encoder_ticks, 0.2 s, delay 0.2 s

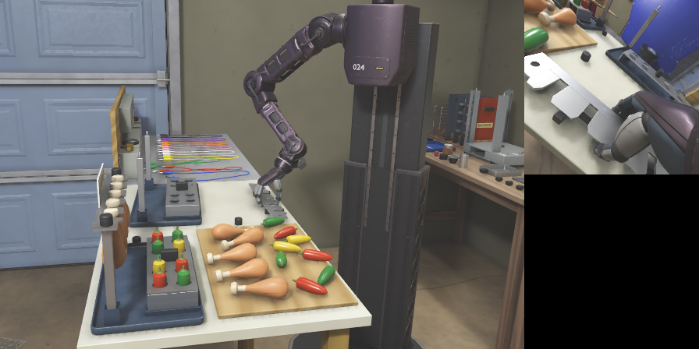R joints -10 60 -72 110 -30 -69 139, 188 -281 12, 7 8 -99, 75 -66 0, 35, tips 13 14 104, 18 64 105, 4 57 104, -11 61 102, -23 68 92. Torso joints 845. Base. Camera 1515 524 535, -82 -51 -27, -54 84 2
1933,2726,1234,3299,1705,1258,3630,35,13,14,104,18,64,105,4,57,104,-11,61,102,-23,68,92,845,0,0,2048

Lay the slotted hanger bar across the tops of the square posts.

1925,2816,1257,3434,1749,1216,3599,19,14,36,98,17,48,102,4,50,103,-11,59,101,-23,66,92,845,0,0,2048
